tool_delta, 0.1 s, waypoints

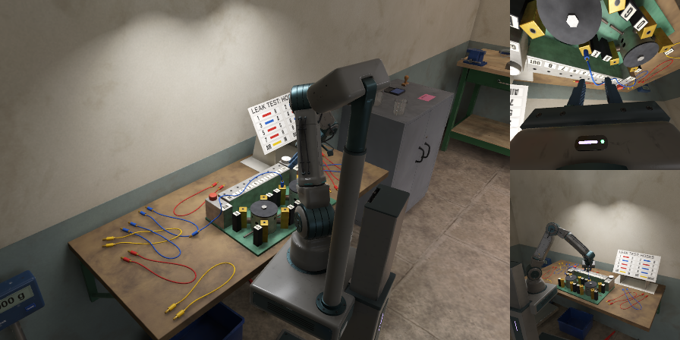R 165 869 1488, -59 81 0, -14 -10 -99, 36. Base. Camera 1094, 1 52 86, 100 -1 0

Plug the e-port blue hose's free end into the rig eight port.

R465536529501505541500 B500500500
